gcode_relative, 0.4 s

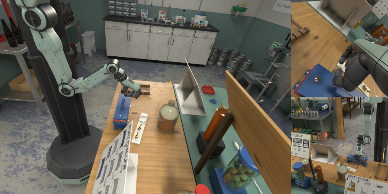R 306 398 118, 0 -4 -100, 50 87 -3, 9, tips 23 36 129, 23 77 131, 8 52 89, -13 48 79. Base. Camera 1025 3 757, -65 46 -61, 52 85 9

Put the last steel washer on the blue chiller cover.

G91 G1 X83.1 Y14.0 Z-38.5 A1.8 B0.5 C1.0 S9.4
